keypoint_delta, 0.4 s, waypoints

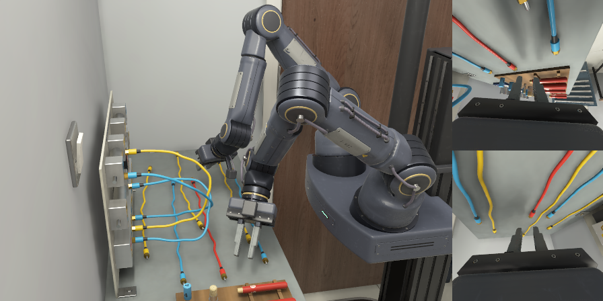R -70 654 1295, -43 71 55, -84 -9 -53, 23. L 41 670 881, -21 70 -68, 95 0 -30, 23. Base. Camera 727, 0 42 91, 100 0 0

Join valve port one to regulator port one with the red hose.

R452520504526496514523504520 L436503493529501502526501488 B500500500
